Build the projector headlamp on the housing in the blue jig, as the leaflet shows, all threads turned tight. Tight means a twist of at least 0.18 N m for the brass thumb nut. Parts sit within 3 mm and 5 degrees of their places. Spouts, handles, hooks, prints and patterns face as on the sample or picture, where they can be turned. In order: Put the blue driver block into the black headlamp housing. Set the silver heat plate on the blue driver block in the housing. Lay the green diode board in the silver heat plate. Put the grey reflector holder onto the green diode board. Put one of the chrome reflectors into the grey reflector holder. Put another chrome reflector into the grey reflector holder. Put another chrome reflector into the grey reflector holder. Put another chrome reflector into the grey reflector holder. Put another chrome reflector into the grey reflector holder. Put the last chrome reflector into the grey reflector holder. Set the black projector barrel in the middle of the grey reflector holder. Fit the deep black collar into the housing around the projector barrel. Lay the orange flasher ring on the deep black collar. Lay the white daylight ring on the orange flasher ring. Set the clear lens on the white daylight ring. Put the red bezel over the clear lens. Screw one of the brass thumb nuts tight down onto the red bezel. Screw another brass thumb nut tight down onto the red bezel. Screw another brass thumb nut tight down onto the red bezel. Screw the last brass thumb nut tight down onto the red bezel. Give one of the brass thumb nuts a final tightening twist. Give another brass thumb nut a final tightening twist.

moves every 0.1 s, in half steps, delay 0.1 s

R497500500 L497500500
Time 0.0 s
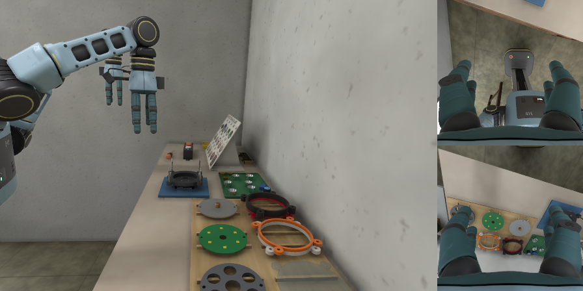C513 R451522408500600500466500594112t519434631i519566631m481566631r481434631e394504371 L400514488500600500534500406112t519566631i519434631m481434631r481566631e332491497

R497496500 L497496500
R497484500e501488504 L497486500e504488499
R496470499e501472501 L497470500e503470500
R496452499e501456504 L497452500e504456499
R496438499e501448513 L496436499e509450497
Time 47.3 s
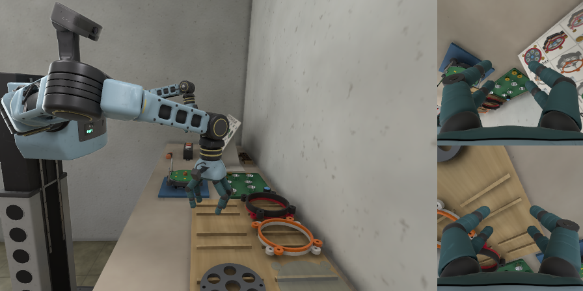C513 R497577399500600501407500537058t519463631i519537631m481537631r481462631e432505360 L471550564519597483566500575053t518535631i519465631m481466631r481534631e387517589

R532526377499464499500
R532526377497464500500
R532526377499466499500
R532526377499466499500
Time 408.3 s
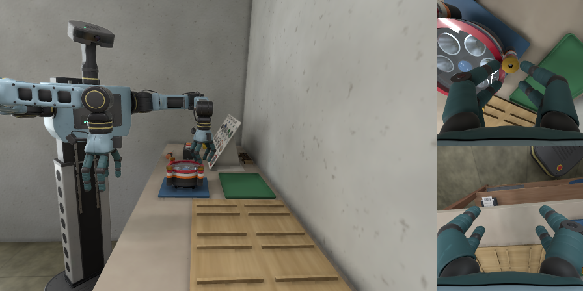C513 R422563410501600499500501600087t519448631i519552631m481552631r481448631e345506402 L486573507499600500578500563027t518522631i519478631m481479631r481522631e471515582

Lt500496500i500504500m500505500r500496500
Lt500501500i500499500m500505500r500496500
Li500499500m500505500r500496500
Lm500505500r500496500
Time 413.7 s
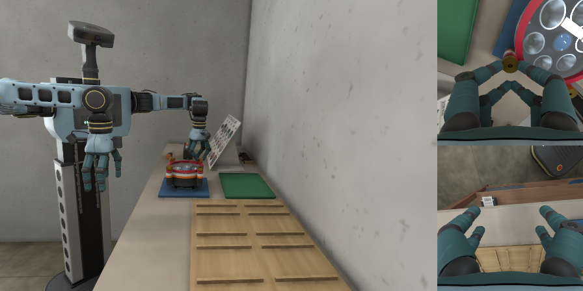C513 R422563410501600499500501600087t519448631i519552631m481552631r481448631e345506402 L481574514500600500413500450017t519517629i519484630m481497630r481506630e467517590

hold
hold
L501496501500534500500
L507496504500566500500
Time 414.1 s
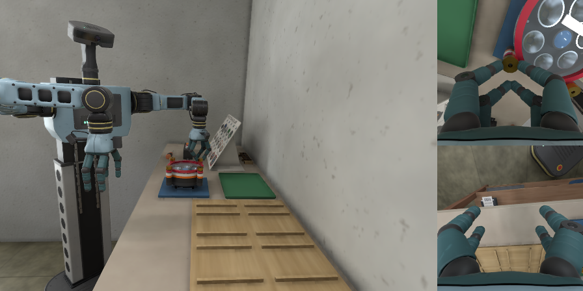C513 R422563410501600499500501600087t519448631i519552631m481552631r481448631e345506402 L481574514500600500412500453017t519517629i519484630m481497630r481506630e467517590

L511496503500592500500
L511496503500598500500t499472485i501544466
L508496500500576500500e500494497
L503498500i501544466
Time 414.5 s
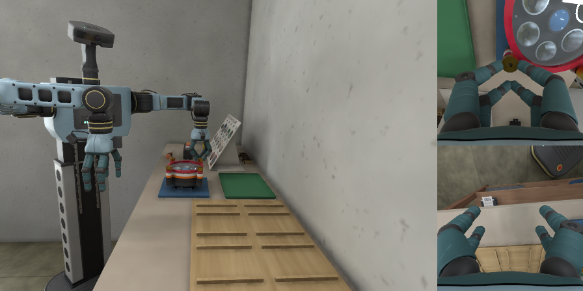C513 R422563410501600499500501600087t519448631i519552631m481552631r481448631e345506402 L483573515500600500401500490017t520517629i519484630m481497630r481506630e467517590

Li501544466
Li502544466
Lt500474486i502543466
Li502543466
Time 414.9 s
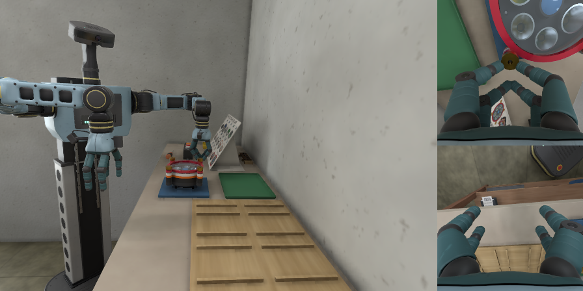C513 R422563411501600499500501600087t519448631i519552631m481552631r481448631e345506402 L484574516500600500400500509014t518515629i519485630m481497630r481506630e467516590

L494496494t501480490i501535477m500534473r500467475
Lt500493497i501514494m500513493r500487493
Lt500501500i500499500m500499500r500501500
Lt500503500i500497500m500497500r500503500
Lt500504500i500496500m500495500r500505500
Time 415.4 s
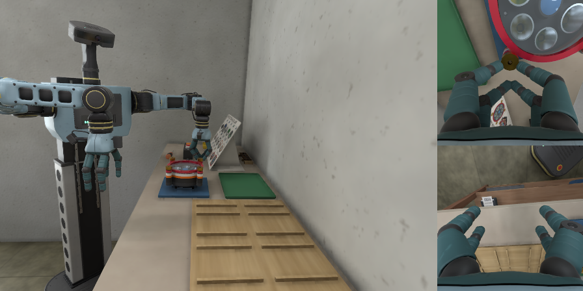C513 R422563410501600499500501600087t519448631i519552631m481552631r481448631e345506402 L484573516500600500400500510017t518516629i519483630m481496631r481508630e467516590

Lt500512501i500491500m500481500r500515500
Lt501514501i500490500m500481500r500515500
Lt501508501i500491500
Lt501499501i500499500r500507500
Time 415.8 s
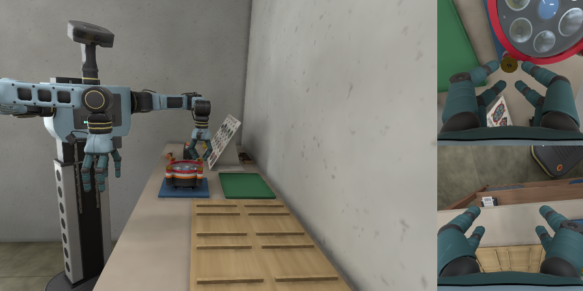C513 R422563410501600499500501600087t519448631i519552631m481552631r481448631e345506402 L484573515500600500400500510040t518529630i519473631m481480631r481521631e467516590

Li500503500m500497500
hold
hold
L497496500
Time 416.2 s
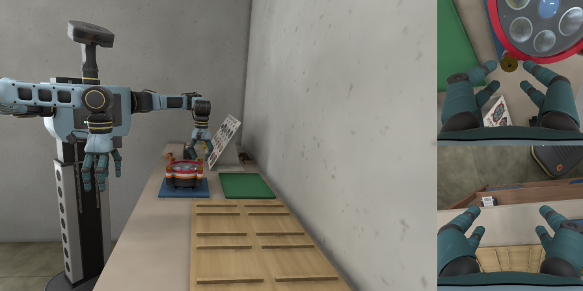C513 R422563410501600499500501600087t519448631i519552631m481552631r481448631e345506402 L484573515500600500400500510036t519526631i519474631m481475631r481525631e467516590

L496480499
L489464491500496500500t500501500i500499500m500498500r500501500
L471456470499486499500
L448460447500476500500
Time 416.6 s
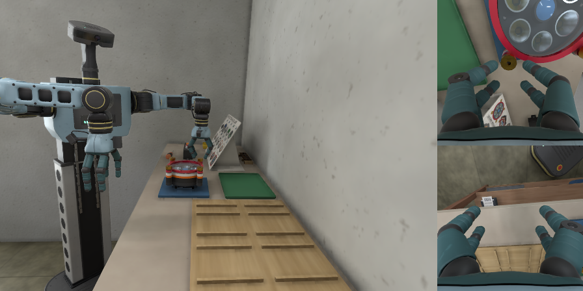C513 R422563410501600499500501600087t519448631i519552631m481552631r481448631e345506402 L483570514500600500400500508036t519526631i519474631m481474631r481526631e467516590

L426474424500466500500
L414486411500460500500e532482413
L407496404500456500500e531482400
L405502402500456500500e527482393
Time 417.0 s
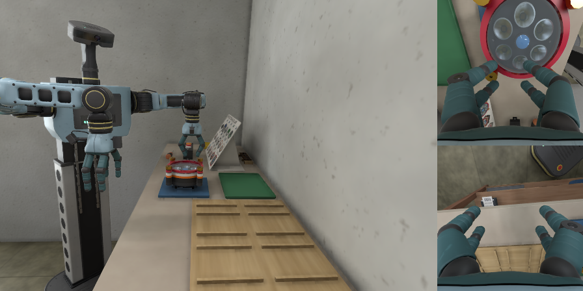C513 R422563410501600499500501600087t519448631i519552631m481552631r481448631e345506402 L471566500500600500401500487037t519527631i519474631m481473631r481526631e473513577

L408504405499456501500e520488389
L414504411499460501500e513488393
L426504427499466501500
L443502444497474500500
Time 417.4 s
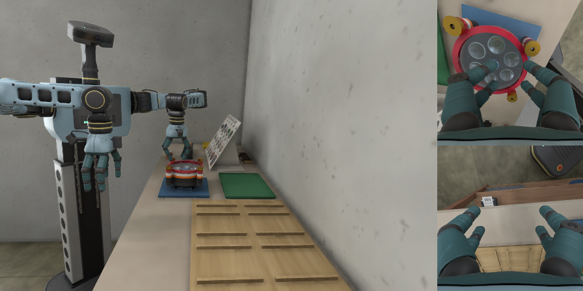C513 R422563410501600499500501600087t519448631i519552631m481552631r481448631e345506402 L459567487500600501405501468037t519527631i519474631m481473631r481526631e475511564

L464500466497482500500
hold
hold
hold
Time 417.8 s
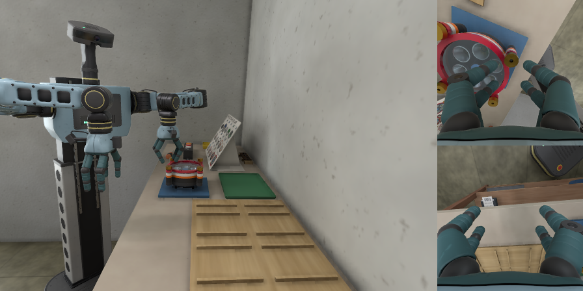C513 R422563410501600499500501600087t519448631i519552631m481552631r481448631e345506402 L453567481500600500409500458037t519527631i519474631m481473631r481526631e475510555

L499500501
hold
hold
hold
L500500503
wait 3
L497512503t500498500i500503500m500504500r500497500
L496524504t500492498i500511497m500512497r500489497
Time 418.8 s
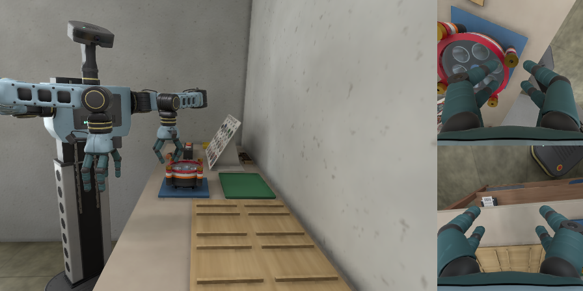C513 R422563410501600499500501600087t519448631i519552631m481552631r481448631e345506402 L453567481500600500409500458037t519527631i519474631m481473631r481526631e475510555

L496534504t500496499i500505499m500505499r500495499
L496534504t500501501i500499501m500498501r500502501
L494524503i500495502
Lt500503501
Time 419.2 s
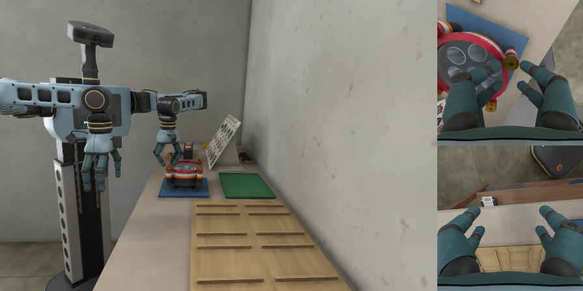C513 R422563410501600499500501600087t519448631i519552631m481552631r481448631e345506402 L453572482500600500409500458027t519522630i519479630m481479630r481521630e476512555

Lm500498500
L499502501t500494500i500505500m500506500r500495500
Lt500494500i500505500m500506500
Lt500494500i500505500
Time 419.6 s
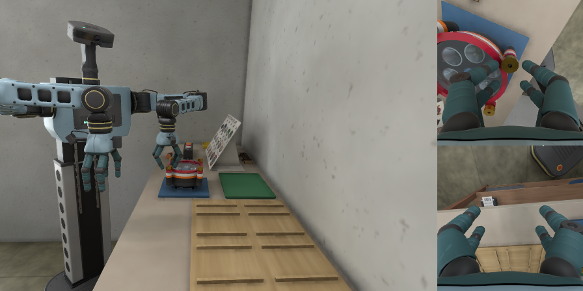C513 R422563410501600499500501600087t519448631i519552631m481552631r481448631e345506402 L453573482500600500409500458032t519524631i519476631m481476631r481524631e476513555

Lt500494500i500505500m500505500r500495500
L499498501t500494500i500505500m500506500r500495500
Lt500499500i500501500r500495500
Lm500506500r500495500
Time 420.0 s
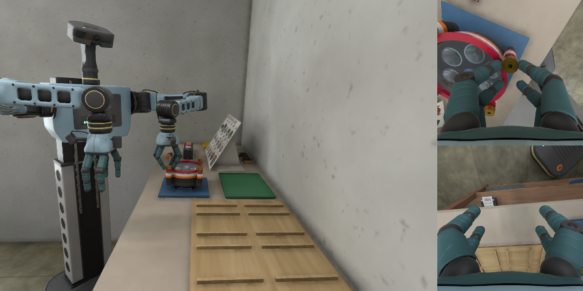C513 R422563410502600499500501600087t519448631i519552631m481552631r481448631e345506402 L453573482500600500409500458021t519518632i519481632m481484631r481517631e476513555

Li500500499m500506500r500495500
Lm500506500r500495500
Lm500506500r500495500
Lm500506500r500495500
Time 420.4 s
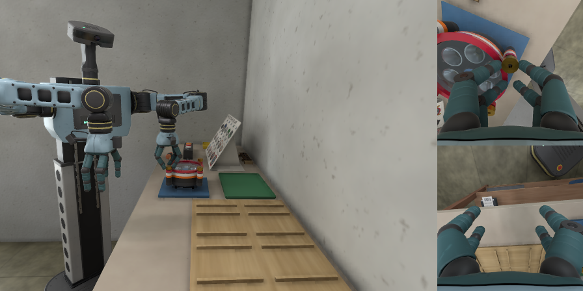C513 R422563410501600499500501600087t519448631i519552631m481552631r481448631e345506402 L453573482500600500409500458022t519519632i519480631m481490631r481512631e476513555

Lr500495500
Lr500495500
Lt500491497i500510497m500510495r500491496
Lt500479490i500528487m500527482r500474483
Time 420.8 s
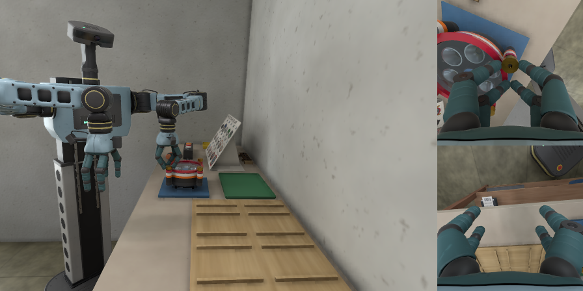C513 R422563410501600499500501600087t519448631i519552631m481552631r481448631e345506402 L453573482500600500409500458021t519518632i519481631m481494632r481507631e476513555

Lt500469482i500542472m500540465r500462467
Lt500467480i500544468m500541461r500460463
Lt500469481
L500498503500500500500
hold
Li500544467
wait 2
L503498503500520500500
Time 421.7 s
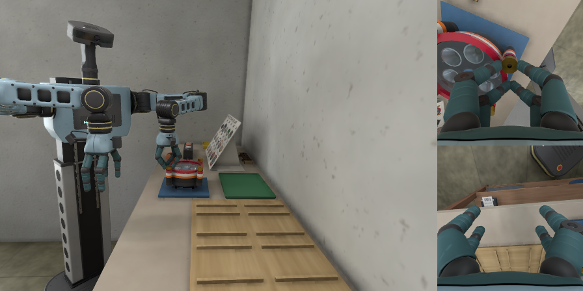C513 R422563410502600499500501600087t519448631i519552631m481552631r481448631e345506402 L452574482500600500409500459017t519515630i519483630m481496630r481505630e476513554

L507500504500538500500
L510500504500554500500
L510500504500558500500
L508500503500544500500
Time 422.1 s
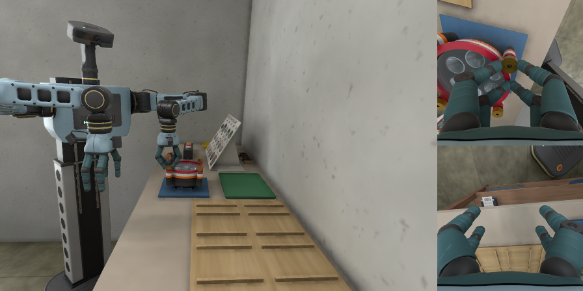C513 R422563410502600499500501600087t519448631i519552631m481552631r481448631e345506402 L454574482500600500402500480017t521516630i519483630m481496630r481505630e476513555

hold
hold
hold
hold
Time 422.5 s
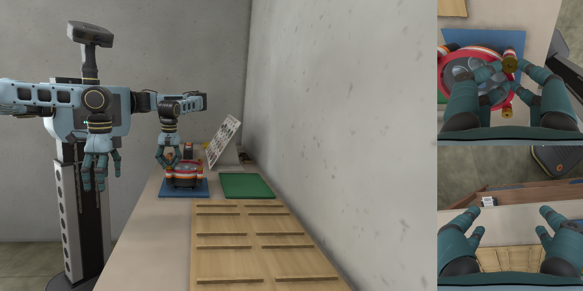C513 R422563410502600499500501600087t519448631i519552631m481552631r481448631e345506402 L454574482500600501400500490017t522516630i519483630m481496630r481505630e476514555

hold
Lt498483492i501526487m500524484r500477485
Lt500499500i500499500m500499500r500499500
Lt500502500i500498500m500498500r500502500
Lt500503500i500496500m500496500r500504500
Lt499510500i500490500m500485500r500516500
L497498503500502500500t498511500i500489500m500482500r500517500
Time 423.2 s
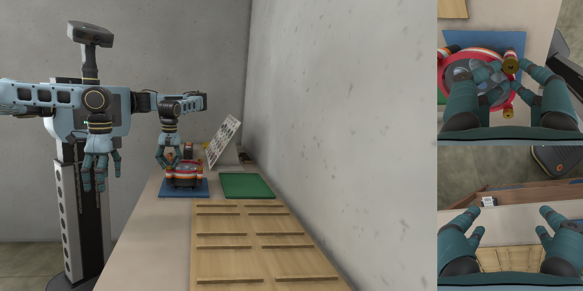C513 R422563410501600499500501600087t519448631i519552631m481552631r481448631e345506402 L455574482500600500400500491024t522520630i519480630m481492631r481508630e476514555

L497498503t497509500i500494500
Lt498500500i500501500r500508500
L501488501
L507468502500498500500
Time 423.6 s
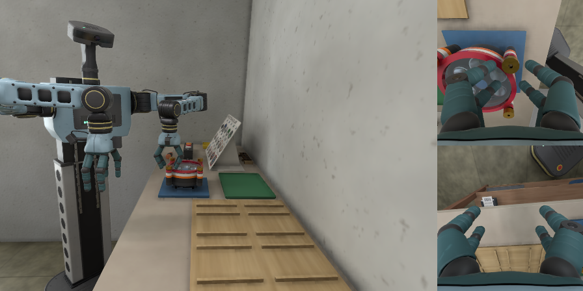C513 R422563410502600499500501600087t519448631i519552631m481552631r481448631e345506402 L454574482500600500400500492041t519529631i519472631m481476631r481524631e476514555

L531456503500492500500i500500501m500498500r500502500
L572458505500482500500
L607472507500472500500i500499500
L630488508500466500500e500498523
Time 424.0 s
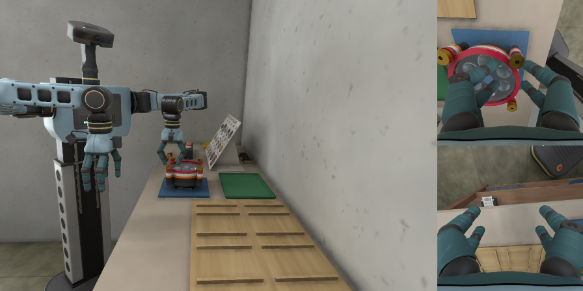C513 R422563410502600499500501600087t519448631i519552631m481552631r481448631e345506402 L459568482500600500401500488036t519526631i519474631m481474631r481526631e476512557

L627498508499468499500e500500511
L606502509500472497500e500500506
L573502507500480497500
L541502505
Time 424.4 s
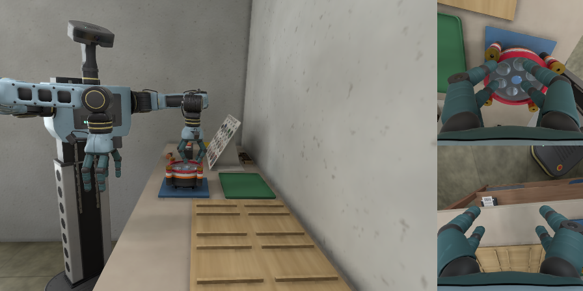C513 R422563410501600499500501600087t519448631i519552631m481552631r481448631e345506402 L480567484499600500405500470036t519526631i519474631m481474631r481526631e475512560

hold
hold
hold
hold
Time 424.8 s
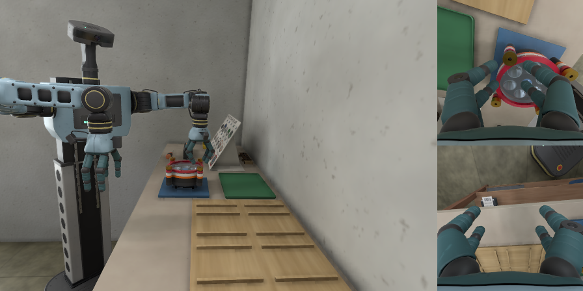C513 R422563410501600499500501600087t519448631i519552631m481552631r481448631e345506402 L484568484500600500406500467036t519526631i519474631m481474631r481526631e475512560

L499498501
L499504501t500498500i500503499m500504499r500497499
L497516500t500493498i500511497m500512497r500489497
L497526500t500497500i500505499m500505499r500495499
L499534499t500493498i500512497m500512497r500488497
L499528499t500503502i500495502m500494502r500505502
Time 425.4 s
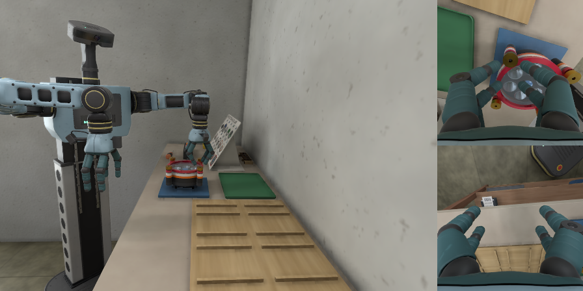C513 R422563410501600499500501600087t519448631i519552631m481552631r481448631e345506402 L484570484500600500406501467025t519522630i519480629m481481629r481520629e476513560

hold
L499508501i500491502
Li500495501
Lt500494500i500504501m500505500r500496501
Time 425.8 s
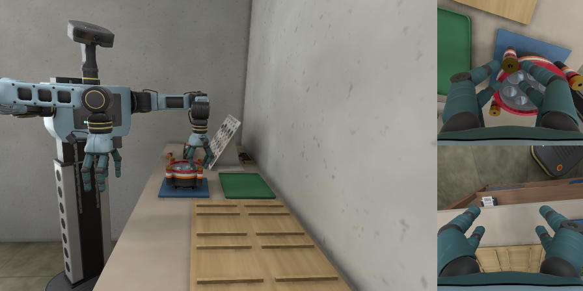C513 R422563410501600499500501600087t519448631i519552631m481552631r481448631e345506402 L484573484500600500406500467031t519524631i519477631m481477631r481523631e476514560

Li500504500r500495500
Lt500494500i500505500r500495500
Lt499499500i500506500m500505500r500494500
Lm500505500r500495500
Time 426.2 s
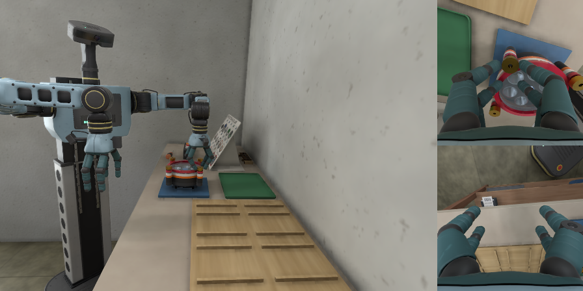C513 R422563410501600499500501600087t519448631i519552631m481552631r481448631e345506402 L484573484500600500406500467025t519520632i519479631m481480631r481520631e476514560

Li500502500m500505500r500495500
Li500500499m500505500r500495500
Lm500505500r500495500
Lm500505500r500495500
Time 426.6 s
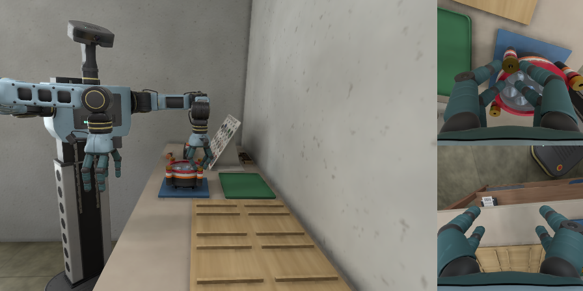C513 R422563410501600499500501600087t519448631i519552631m481552631r481448631e345506402 L484573484500600500406500467023t518520632i519481631m481486631r481514631e476514560

Lm500505500r500495500
Lm500505500r500495500
Li500499500m500505500r500495500
Lt500497499i500501500m500501499r500498499
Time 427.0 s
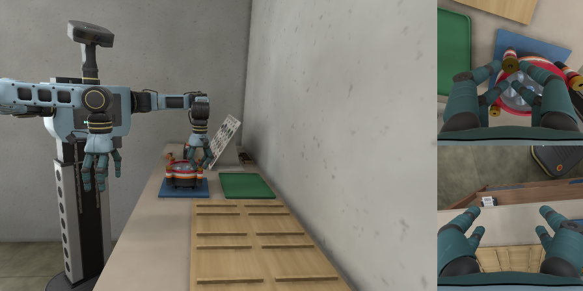C513 R422563410501600499500501600087t519448631i519552631m481552631r481448631e345506402 L484573484500600500406500467024t518520632i519480631m481491631r481509631e476514560

Lt500485494i500520493m500518490r500482490
Lt500474487i500536480m500532476r500468476
Li500534481
Lt501474486i500537477m500533474r500467474
Lt501472485i500540473m500536470r500464470
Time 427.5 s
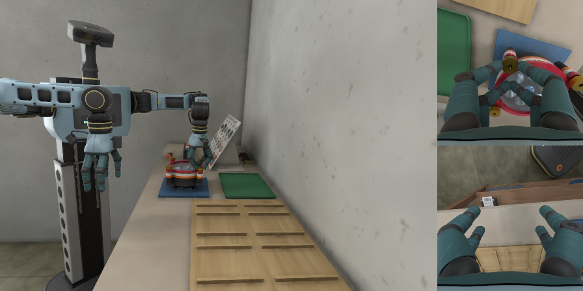C513 R422563410501600499500501600087t519448631i519552631m481552631r481448631e345506402 L484574484500600501406501467018t518517630i519482630m481495629r481505629e476514560

Lt501469482i500543468m500539465r500461465
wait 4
L497496500
hold
hold
L500496500499518501500
L504498501499538501500
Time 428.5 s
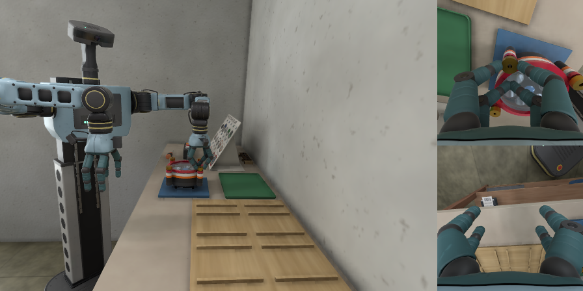C513 R422563410501600499500501600087t519448631i519552631m481552631r481448631e345506402 L484574484500600501405500469017t518516630i519483630m481496629r481505629e476514560

L507498502500552500500
L507498502500556500500
L506496500500542500500
L501496499500526500500
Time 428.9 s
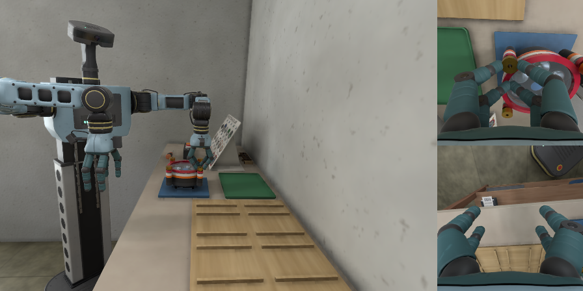C513 R422563410501600499500501600087t519448631i519552631m481552631r481448631e345506402 L485574484500600501400500496017t520516630i519483630m481496629r481505629e476515560

hold
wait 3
Lt499484493i501525488m500523486r500477486
Lt500501500i500501500m500499500r500499500
Lt500502500i500498500m500498500r500502500
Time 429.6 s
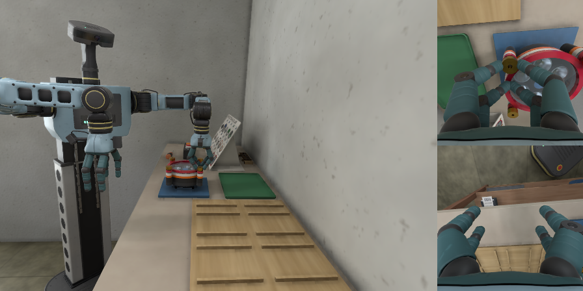C513 R422563410501600499500501600087t519448631i519552631m481552631r481448631e345506402 L485574484500600501400500500017t520516630i519483630m481495629r481505630e476515559

Lt500504500i500496500m500496500r500504500
Lt499509500i500491500m500486500r500515500
Lt499511501i500489500m500484501r500517501
Lt499505501i500493501m500485501
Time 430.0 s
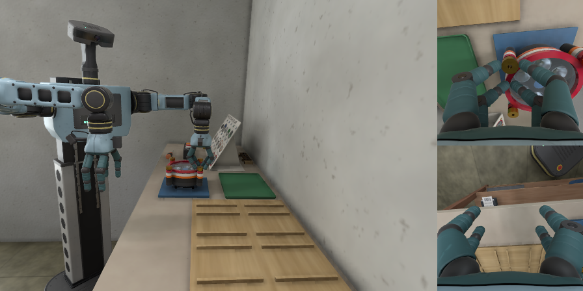C513 R422563410501600499500501600087t519448631i519552631m481552631r481448631e345506402 L485573484500600500400500501031t520524630i519477631m481487630r481513630e476515559

Lt499500501i500500501r500509501
L500490503i500503500r500504500
L503472503
L520452503t500512500i500489500m500486500r500514500
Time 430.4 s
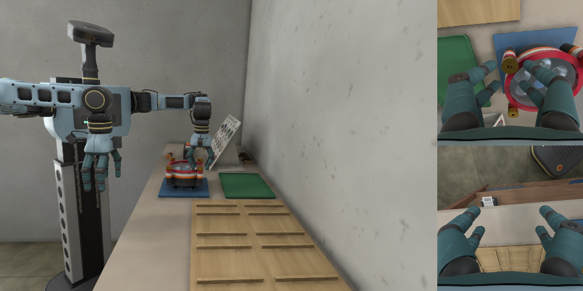C513 R422563410501600499500501600087t519448631i519552631m481552631r481448631e345506402 L485573484500600500400500501036t519526631i519474631m481475631r481524631e476514560

L547436502t500515500i500485500m500484500r500516500
L579432501
L605434502
L620442503
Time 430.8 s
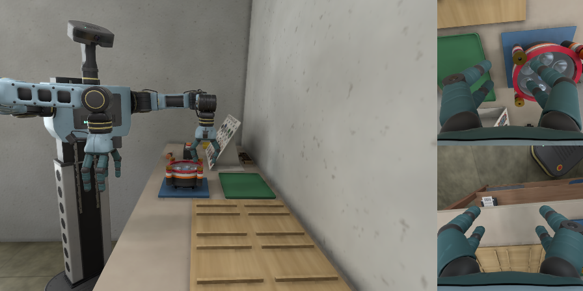C513 R422563410502600499500501600087t519448631i519552631m481552631r481448631e345506402 L494563484500600500400500501062t519540631i519461631m481461631r481539631e476511558

L620448503
L609456503
L585464504
L558476502
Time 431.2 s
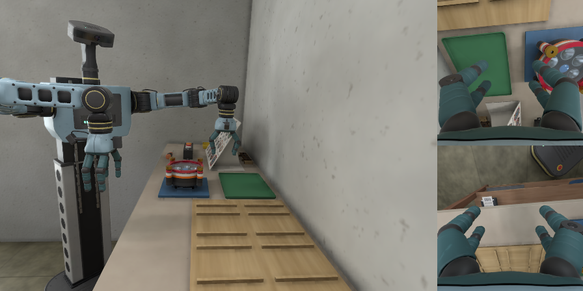C513 R422563410501600499500501600087t519448631i519552631m481552631r481448631e345506402 L511556484499600500400499501065t519541631i519460631m481460631r481540631e475509552

L531486503
hold
hold
hold
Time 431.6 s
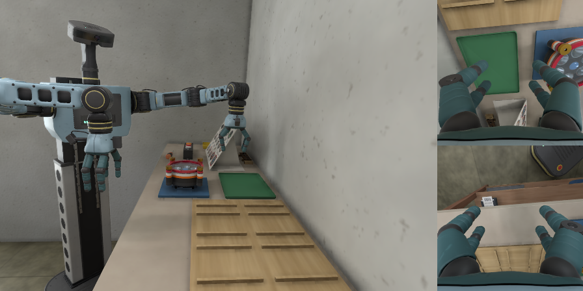C513 R422563410501600499500501600087t519448631i519552631m481552631r481448631e345506402 L518553484500600500400500501065t519541631i519460631m481460631r481540631e475508547

hold
hold
hold
hold
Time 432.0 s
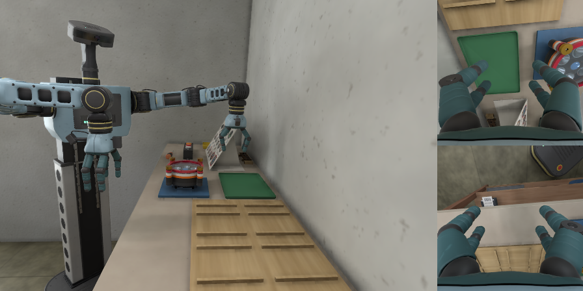C513 R422563410501600499500501600087t519448631i519552631m481552631r481448631e345506402 L518553484500600500400500501065t519541631i519460631m481460631r481540631e475508547

hold
L497500500
hold
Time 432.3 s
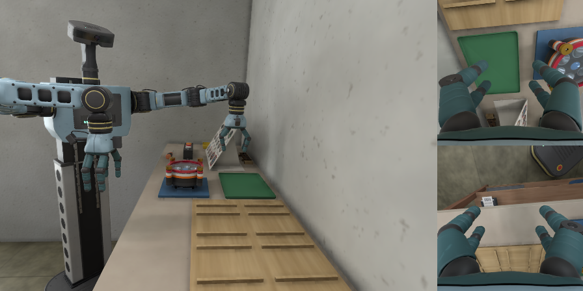C513 R422563410501600499500501600087t519448631i519552631m481552631r481448631e345506402 L518553484500600500400500501065t519541631i519460631m481460631r481540631e475508547

hold
hold
hold
hold
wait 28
done
